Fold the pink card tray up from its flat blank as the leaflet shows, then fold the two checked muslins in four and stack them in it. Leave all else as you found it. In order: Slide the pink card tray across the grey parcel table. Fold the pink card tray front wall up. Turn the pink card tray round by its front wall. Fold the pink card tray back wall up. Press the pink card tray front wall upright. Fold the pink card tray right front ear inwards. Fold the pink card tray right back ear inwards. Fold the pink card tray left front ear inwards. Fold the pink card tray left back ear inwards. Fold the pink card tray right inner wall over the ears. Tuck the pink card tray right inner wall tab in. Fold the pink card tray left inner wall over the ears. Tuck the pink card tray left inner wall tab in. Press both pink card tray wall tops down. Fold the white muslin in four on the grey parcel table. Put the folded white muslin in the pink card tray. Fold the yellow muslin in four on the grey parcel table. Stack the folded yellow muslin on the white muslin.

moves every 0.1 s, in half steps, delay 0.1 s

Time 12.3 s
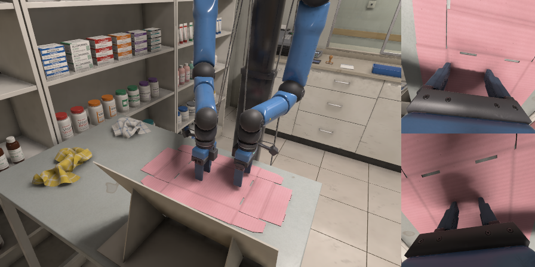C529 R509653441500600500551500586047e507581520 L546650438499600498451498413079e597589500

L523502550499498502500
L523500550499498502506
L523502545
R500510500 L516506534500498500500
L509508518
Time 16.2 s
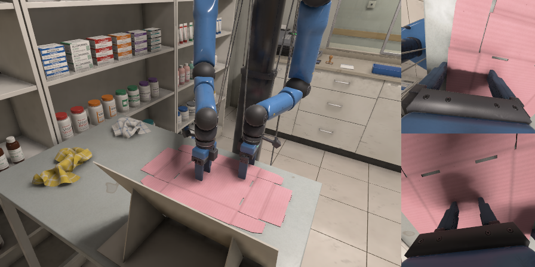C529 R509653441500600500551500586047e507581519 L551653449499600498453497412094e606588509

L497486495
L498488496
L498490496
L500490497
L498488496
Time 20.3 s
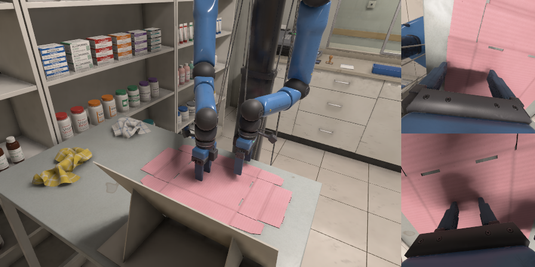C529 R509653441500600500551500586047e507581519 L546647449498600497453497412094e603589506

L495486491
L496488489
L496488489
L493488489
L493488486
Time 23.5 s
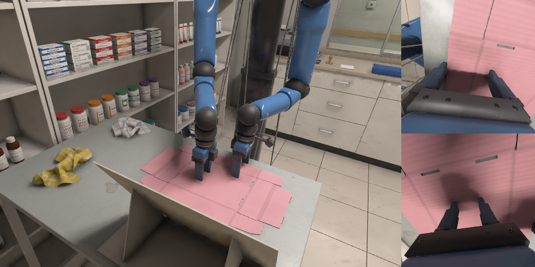C529 R509653441500600500551500586046e507581519 L545653452499600498452497412094e604589507

L493502486
hold
hold
L493500489
L493498489
L493496489
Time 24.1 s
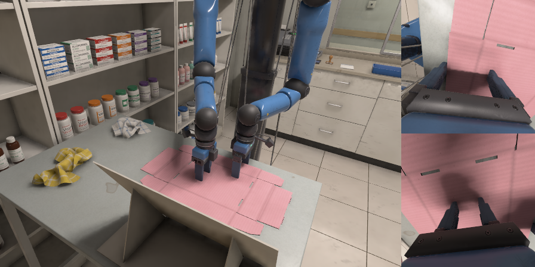C529 R509653441500600500551500586046e507581519 L545653451499600498451497413094e604589506

R499524504 L493494489
L493494489
L493496489
hold
hold
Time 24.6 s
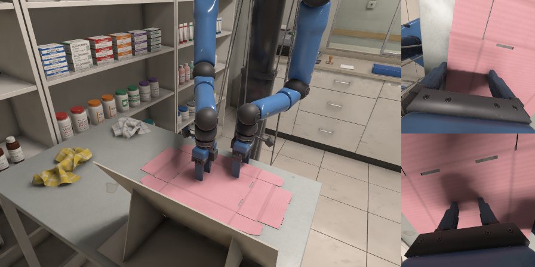C529 R509653441500600500551500586046e507581519 L545653451499600498451498413094e604589506

L492496488
L492494488
L490490487
L492488485
L490484484
L495486491
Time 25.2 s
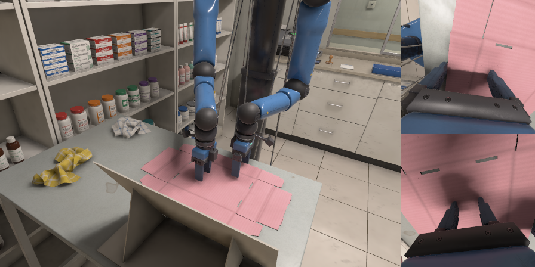C529 R509653440500600500551500586046e507581519 L544650449498600497451497413094e602589505

L497490495500500500500
L498494496
L498496496
hold
hold
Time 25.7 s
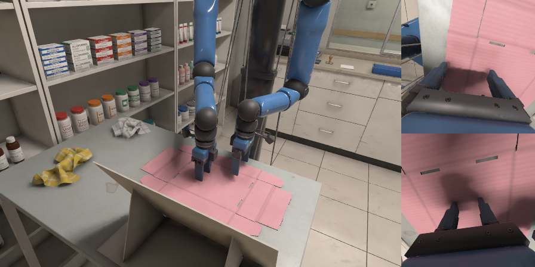C529 R509653440500600500551500586046e507581519 L544648448498600497452496413094e602589505

hold
R499520507
R499516507
R501512506 L498502499
R501508506
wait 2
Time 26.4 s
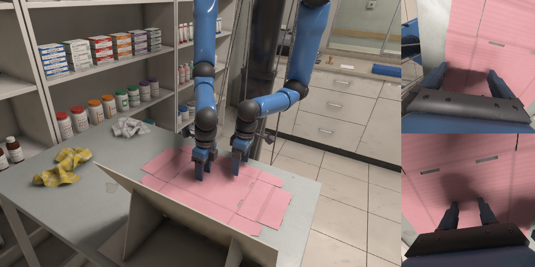C529 R509653441500600500551500586046e507581519 L543648448498600497451497413094e602589505

hold
R499508504 B497504500
B491512500
B484520500
B479527500
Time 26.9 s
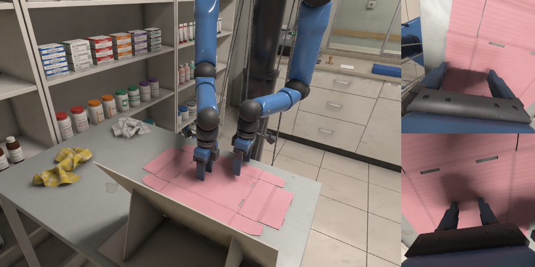C529 R513653441500600500551500586047e513581520 L548648449499600497451497413094e608589506

B476531500
B474534500
B474533500
B476531500
B479526500
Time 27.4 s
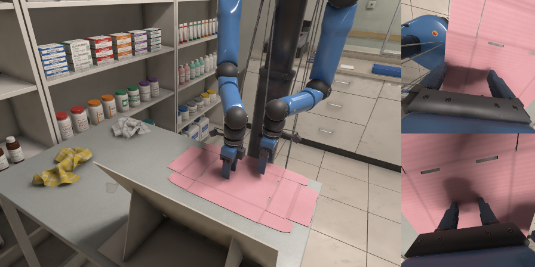C529 R540653445500600500550500586047e536581524 L574648452498600497451496413094e631589509

B484520500
B489513500
B496506500
hold
hold
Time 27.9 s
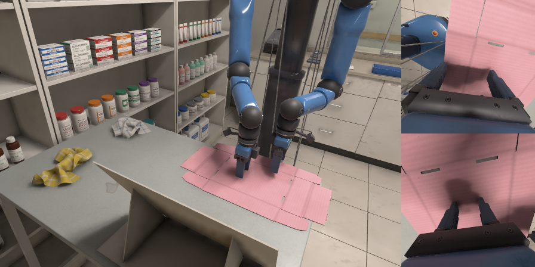C529 R546653446500600500550500586047e544581525 L581648453498600497452496413094e639589510

hold
hold
hold
R503500500 L509498502495500503500
L516498503489500507500
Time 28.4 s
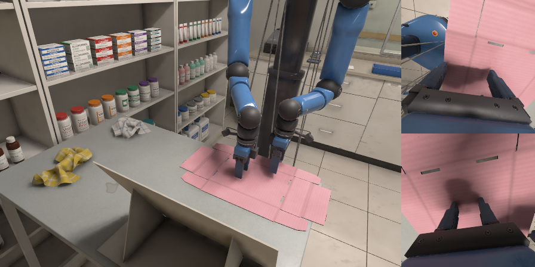C529 R546653446500600500550500586047e544581525 L581648453497600495451495413094e640589511

L525496508481502510500
L531494510476502514500
R499502502 L532494511474502515500
L530496507474502515500
R500504500 L517504501474502515500
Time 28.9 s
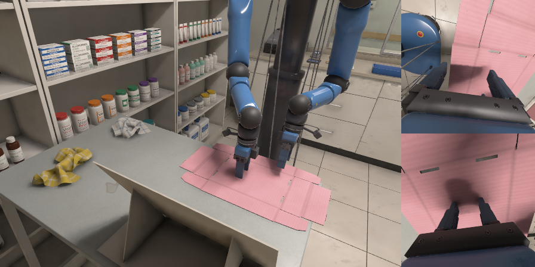C529 R546653446500600500551500586047e544581525 L589647456484595472453467418094e655585526

R498504499 L503514497474500515500
L497518495474500515500
R498506499 L497518495476500514500
L497512495480500512500
L498508496485500508500
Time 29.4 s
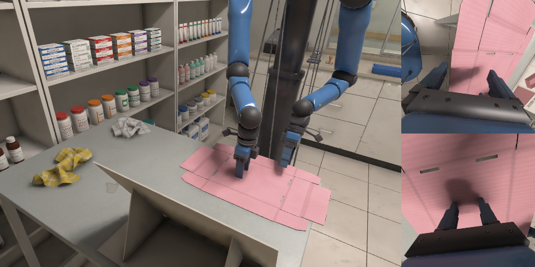C529 R546653446500600500551500586047e544581524 L588651455473584453458446427094e664581531

hold
L498502499499500502500
hold
hold
L497498495
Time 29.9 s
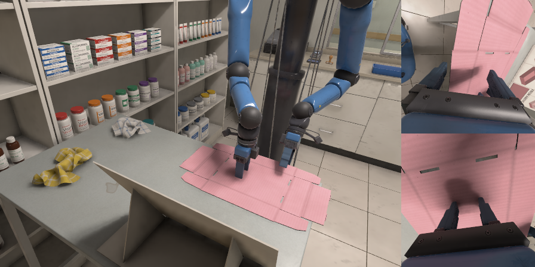C529 R546653446500600500551500586047e544581524 L588651454471582451459443429094e665581531

L495494491
L495488491505500497500
L495482491512500492500
L494480492516500490500
L492480491518500491500
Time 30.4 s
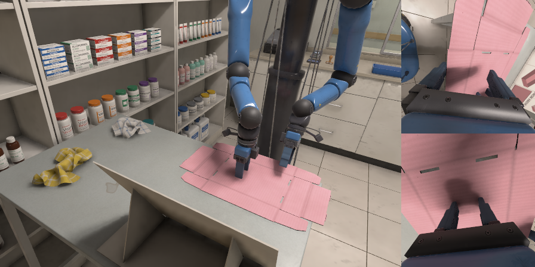C529 R546653446500600500551500586047e544581524 L587648452475587457456451425094e661583529

L492480488518500491500
R500506503 L489478485516500490500
L487480484516500490500
L486482483516500493500
L485484480516498493500
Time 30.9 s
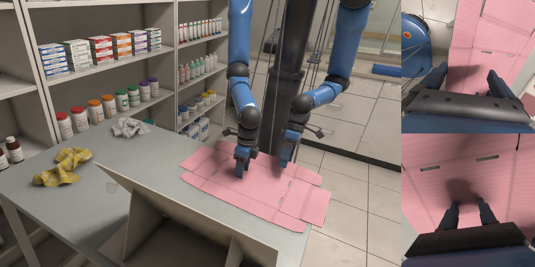C529 R546653445500600499551501586046e544581524 L586644449484595473451469419094e651586523

L485486480516498493500
L487490481516498493500
L490494484516498490500
L488496483516500490500
L490498481515500492500
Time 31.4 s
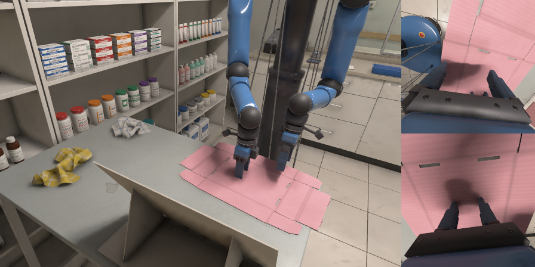C529 R546653446500600500551500586046e544581524 L582641444493599488450486414094e639589511

L490500481515500492500
L488502483515500492500
L492502485511500493500
L495500491507500495500
L497498495504500498500
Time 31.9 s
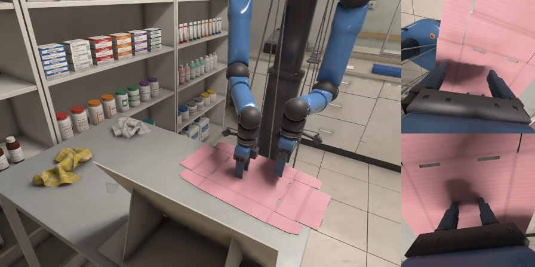C529 R546653446500600500551500586047e544581524 L580642440499600499450499414094e631589502

hold
hold
L500500500
L502500501
L503500505496502502500
L507500511489502507500
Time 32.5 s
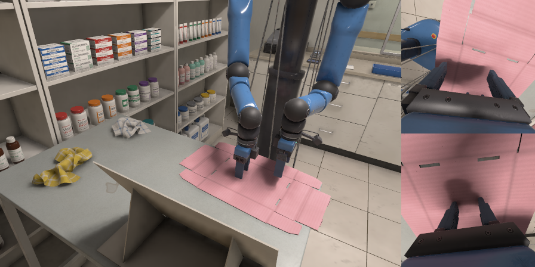C529 R546653446500600500551500586047e544581524 L580641440499600499449498414094e632589502

R500508503 L513502519483504512500
L516500524479506513500
R500510503 L517500527477506515500
L515500526477504515500
R500512503 L516500524477504515500
